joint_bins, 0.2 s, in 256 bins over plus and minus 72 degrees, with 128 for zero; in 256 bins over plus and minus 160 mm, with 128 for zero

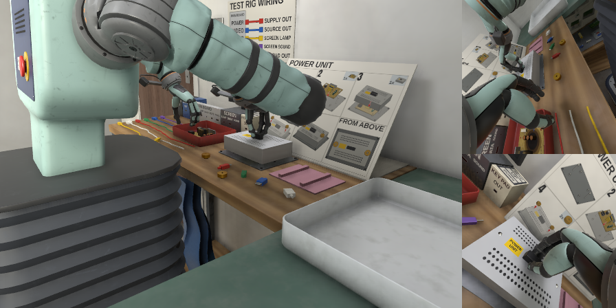R joints 64 26 -64 105 63 -114 120, 480 4 888, 1 1 -100, 100 -2 1, 9, tips 12 28 104, 19 49 105, 5 50 105. L joints 83 87 -101 136 74 -29 20, 353 192 908, 0 0 -100, -46 89 0, 38, tips 12 -14 105, 20 -64 105, 6 -65 105. Torso joints 254. Base. Camera -141 -713 1144, 56 76 -32, 80 -60 -1

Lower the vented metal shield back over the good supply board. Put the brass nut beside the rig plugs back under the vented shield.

127 128 127 127 126 130 127 0 128 128 128 128 128 128 128 128 128 128 128 128 128 128 128 128 119 128 128 128 128 128 128 128 128 128 128 128 128 128
